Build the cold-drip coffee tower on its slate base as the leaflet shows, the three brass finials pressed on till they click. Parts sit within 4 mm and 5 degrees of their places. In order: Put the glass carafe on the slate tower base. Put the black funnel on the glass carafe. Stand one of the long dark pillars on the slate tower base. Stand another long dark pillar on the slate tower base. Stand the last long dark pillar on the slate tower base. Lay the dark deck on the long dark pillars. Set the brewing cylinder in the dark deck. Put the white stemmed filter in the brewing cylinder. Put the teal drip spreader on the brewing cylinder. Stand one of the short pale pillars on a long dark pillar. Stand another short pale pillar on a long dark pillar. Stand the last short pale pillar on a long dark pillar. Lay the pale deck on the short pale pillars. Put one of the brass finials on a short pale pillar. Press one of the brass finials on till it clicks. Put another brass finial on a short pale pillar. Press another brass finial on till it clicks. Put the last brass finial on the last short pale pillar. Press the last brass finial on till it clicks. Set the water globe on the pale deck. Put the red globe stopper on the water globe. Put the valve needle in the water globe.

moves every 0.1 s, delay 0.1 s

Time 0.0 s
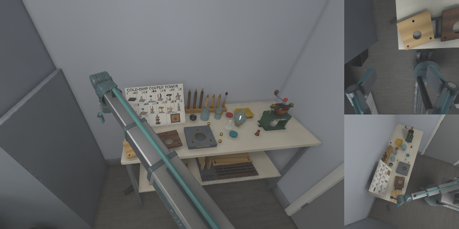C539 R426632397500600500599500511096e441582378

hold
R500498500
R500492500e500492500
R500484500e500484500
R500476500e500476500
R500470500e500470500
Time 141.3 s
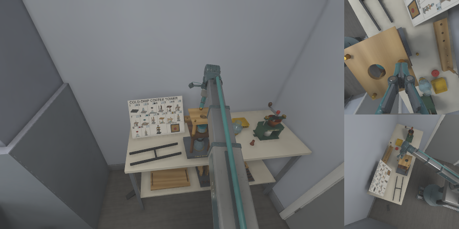C539 R547641448490599503524500597000e551591423

R499514501
R499508501
R499501501
R499499501
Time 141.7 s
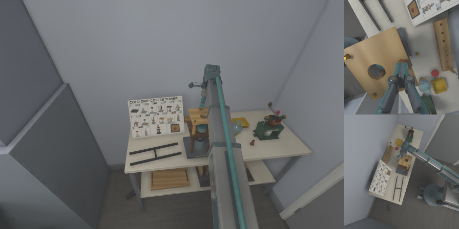C539 R547641449490599503524499597000e551591423

R500498500
hold
hold
R500500500
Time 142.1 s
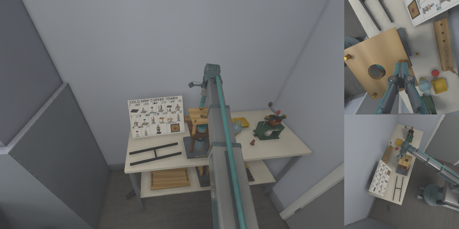C539 R547640448490599502524500597000e551590422

hold
R502495502501500502500
R505489506501500505500
R513486516502500509500
R520488526503500512500
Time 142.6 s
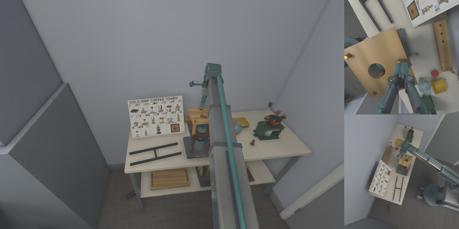C539 R548639449488599503524500597000e553588423

R528498537503500514500
R534510542503500515540
R538525540503500513500
R540536532503500510500
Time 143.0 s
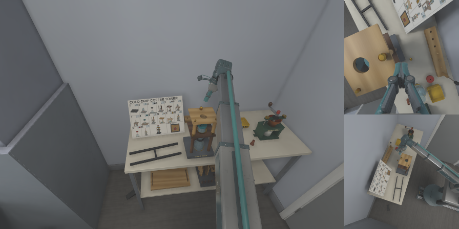C539 R556637460472596506523501597000e568588433

R537546518502500506500
R534552507
R529557498501500501500
R525559494501500501500
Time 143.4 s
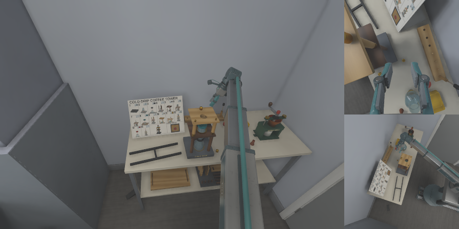C539 R570652468463592508523501597040e585603440

R520562493
R514563494500500501500
R508564497
R502565499
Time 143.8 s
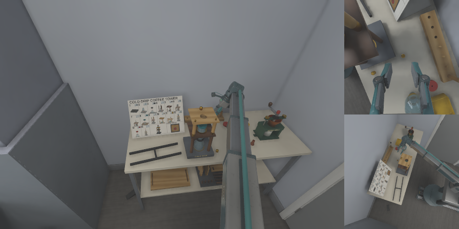C539 R578674467461592509523500597040e592623437

R496565502
R491564504501500500500
R487561506
R485556506
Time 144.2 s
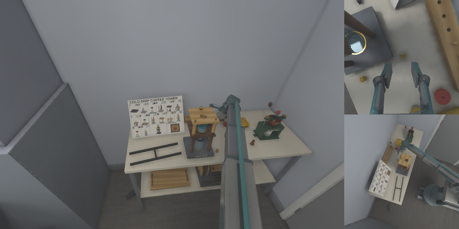C539 R577698467461592509523500597040e592644438

R487545506
R490532504
R494518502
hold
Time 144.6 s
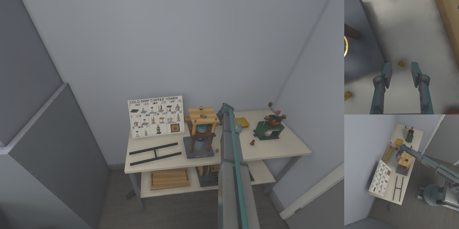C539 R572715469461591509523500597040e588659440

hold
hold
R501509500
R501517500
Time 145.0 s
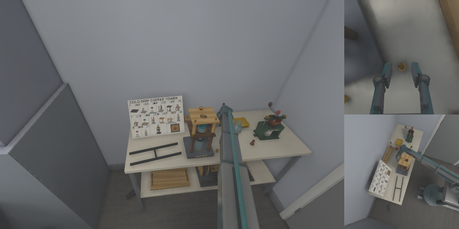C539 R572717469461592510523500597040e588661440

R500521500
R500518500
R500511500
hold
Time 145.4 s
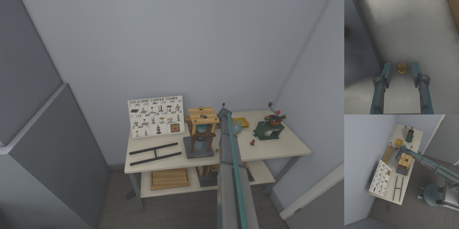C539 R572723469461592509523500597040e588666440

hold
R500500500500500501469
hold
hold
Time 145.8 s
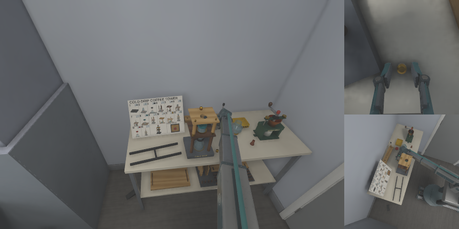C539 R572724469460591510523500597040e588667440

hold
hold
hold
R500499500
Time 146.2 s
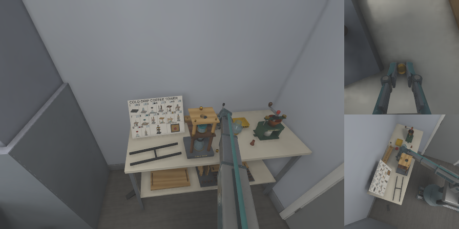C539 R572724469460591509523500597019e588667440

R500490500500501500500
R501479498500502500500
R503465492500504499500
R507454485500505500500
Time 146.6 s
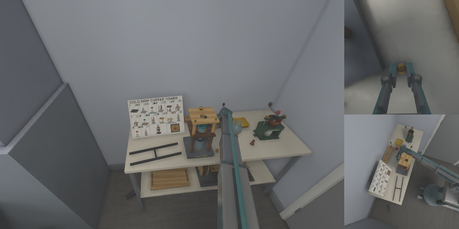C539 R572720469460591510525500597018e588665439

R510447477500506500500
R512444473500507500500
R513445471500507500500
R514445471500507500500
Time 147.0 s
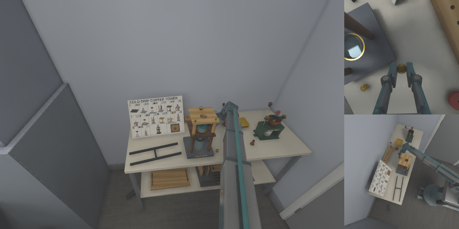C539 R576701461462591513532500595018e590649431

R514445472500507500500
R513445471499507500500
R513445471499507500500
R513445471500507501500
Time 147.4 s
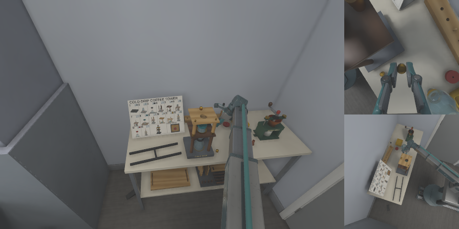C539 R581681450463592516540500591018e593631419

R513444471500507501500
R512444471500507500500
R508444471500507500500
R501446471500507500500
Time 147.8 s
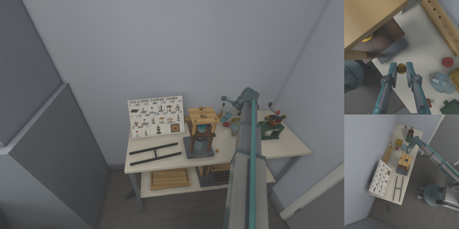C539 R585661440465591520548500587018e596614407

R488448471500506500500
R475452472
R464458475
R459465478500501501500
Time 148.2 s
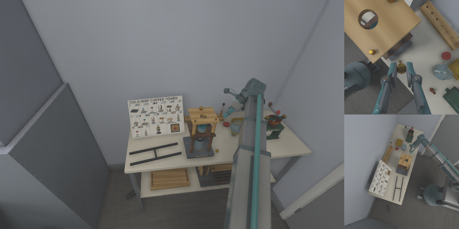C539 R580642429466591522554499584018e592598395

R462476483
R469487487
R480500492
R489510495500500500500
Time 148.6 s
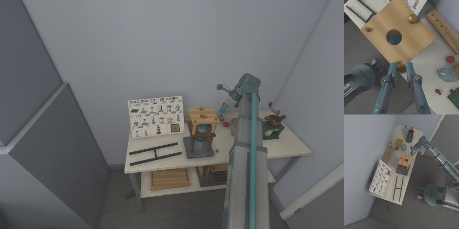C539 R567634423466591523555500584018e581590388

R495511498
hold
hold
hold
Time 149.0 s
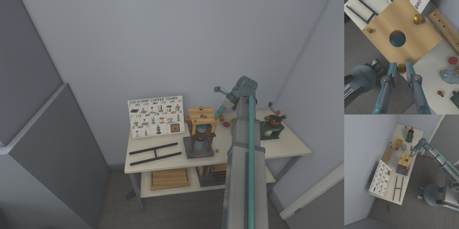C539 R565637422466591523555500584018e578592387

hold
R500502500
R500504500
R500506500
R500507500
R500507500
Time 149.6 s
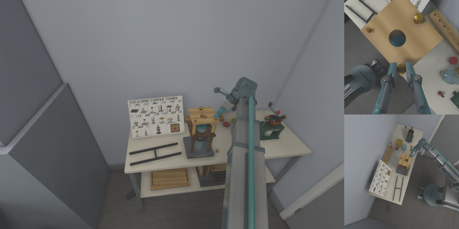C539 R565639423466591523555500584018e578593387

R500507500
R500507500
R500507500
R500507500
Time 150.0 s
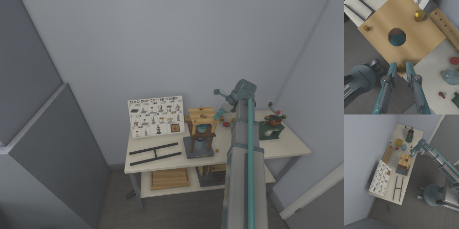C539 R565641423466591523555500584018e578595387

R500507500
R500507500
R500506500
R500504500
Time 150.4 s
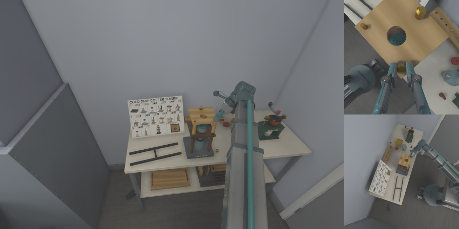C539 R565644423466591523555500584018e578597386

hold
R500503500
R500500500
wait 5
R500501500500500500510
R500501500500501500506
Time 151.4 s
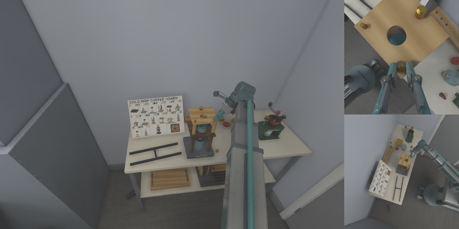C539 R565644423466591523555500584018e578598386

hold
R500500500
R500499500
R500492500
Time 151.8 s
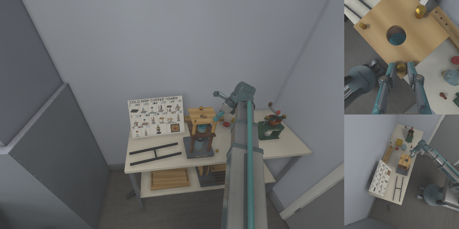C539 R565644423466591523556500583025e578598386

R500486500500499500500
R500485500497499496500
R499489501494499492500
R498495501491500487500
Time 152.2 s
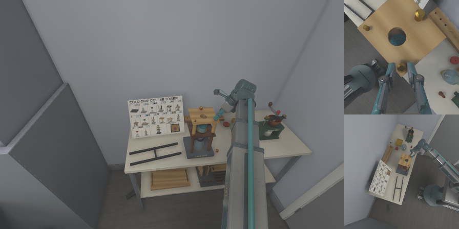C539 R566641422467592522555500584025e577595387

R499499501490500484500
R499500501489500483500
R499500501489500484500
R499500501490500486500
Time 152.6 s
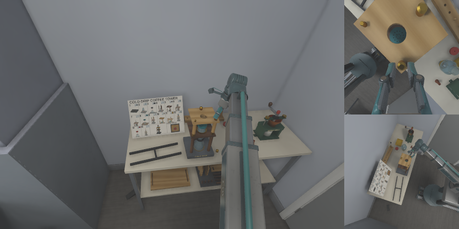C539 R565639423484598511555500584025e569590393

R499500501492500488500
R500500500495500492500
hold
R500500500
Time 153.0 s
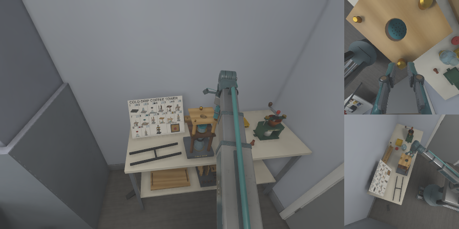C539 R565639423499600500555500584025e562589399

R500500500500500500475
hold
hold
hold
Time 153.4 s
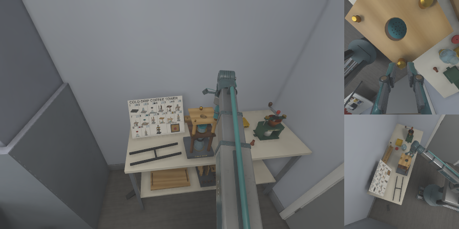C539 R565639423500600500555500584020e561589399

hold
hold
hold
R500503500
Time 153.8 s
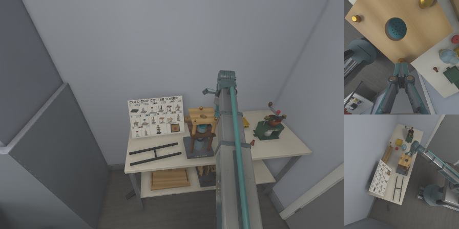C539 R565639423500600500555500584000e561589399

R500507500
R500510500
R500511500
R500513500
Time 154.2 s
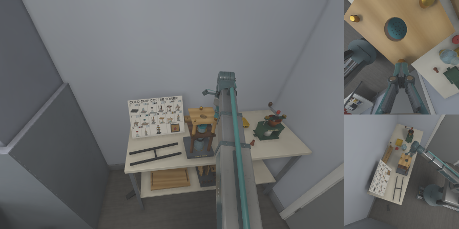C539 R565641423500600500555500584000e561590399

R500515501
R500515501
hold
R500508501
